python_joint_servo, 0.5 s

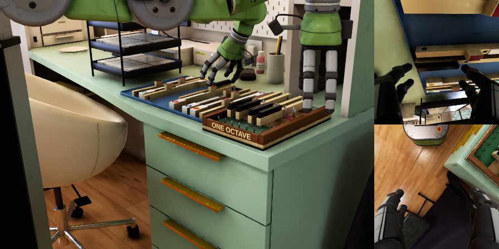R joints -32 29 42 37 127 139 69, 554 94 176, 0 0 -100, 0 100 0, 126, tips 18 -74 147, 18 74 147, -18 74 147, -18 -74 147. L joints 54 32 29 23 8 -109 33, 298 696 48, -42 20 -88, -61 -79 12, 98, tips 18 57 146, 18 -57 146, -18 -57 146, -18 57 146. Torso joints 680. Base. Camera 472 -701 407, -19 92 -35, 98 19 -3
right.servo_j([-0.551, 0.505, 0.734, 0.649, 2.219, 2.418, 1.199])
right.gripper.move(0.126)
right.move_thumb(0.018, -0.074, 0.147)
right.move_index(0.018, 0.074, 0.147)
right.move_middle(-0.018, 0.074, 0.147)
right.move_ring(-0.018, -0.074, 0.147)
left.servo_j([0.947, 0.551, 0.503, 0.410, 0.135, -1.900, 0.579])
left.gripper.move(0.098)
left.move_thumb(0.018, 0.057, 0.146)
left.move_index(0.018, -0.057, 0.146)
left.move_middle(-0.018, -0.057, 0.146)
left.move_ring(-0.018, 0.057, 0.146)
torso.move(0.680)
base.move(0.000, 0.000, 0.000)

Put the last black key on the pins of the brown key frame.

left.servo_j([0.947, 0.556, 0.487, 0.408, 0.126, -1.880, 0.574])
left.gripper.move(0.090)
left.move_thumb(0.018, 0.051, 0.146)
left.move_index(0.018, -0.051, 0.146)
left.move_middle(-0.018, -0.051, 0.146)
left.move_ring(-0.018, 0.051, 0.146)
